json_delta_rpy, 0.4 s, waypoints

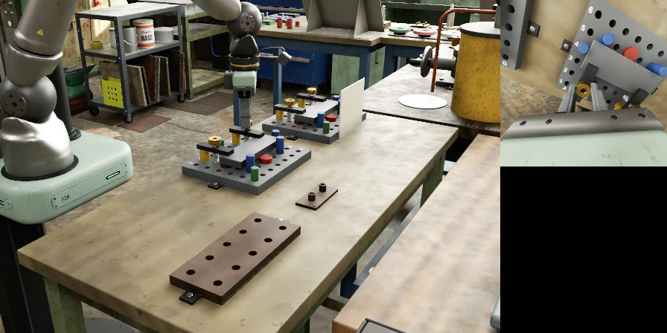R 395 304 81, 0 0 -100, 52 -86 0, 26. Base. Camera 1055 -666 483, -51 76 -40, 83 55 -2

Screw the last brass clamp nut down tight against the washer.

{"arm": {"position": {"x": 1.7, "y": 1.1, "z": 0.0}, "rotation": {"roll": 0.0, "pitch": 0.0, "yaw": -51.6}, "grip": 0.00}, "base": {"forward": 0.3, "left": -0.6, "turn_left": 0.0}}
